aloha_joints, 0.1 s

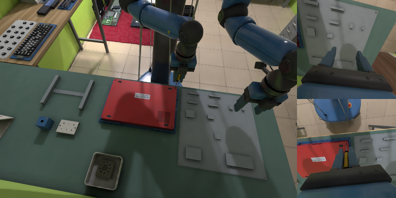R joints -48 7 95 0 -102 43, 346 83 99, 1 0 -100, -9 100 0, 18. L joints 17 9 98 0 -108 -17, 472 336 136, 0 1 -100, 0 100 1, 63. Torso joints 788. Base. Camera 789 14 633, -51 -7 -86, -16 99 2
[0.296, 0.166, 1.718, -0.004, -1.879, -0.300, 0.67, -0.845, 0.123, 1.657, -0.004, -1.776, 0.756, 0.19, 0.788, 0.000, 0.000, 0.000]

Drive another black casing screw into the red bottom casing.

[0.296, 0.166, 1.717, -0.004, -1.879, -0.299, 0.67, -0.846, 0.121, 1.653, -0.005, -1.773, 1.246, 0.00, 0.788, 0.000, 0.000, 0.000]
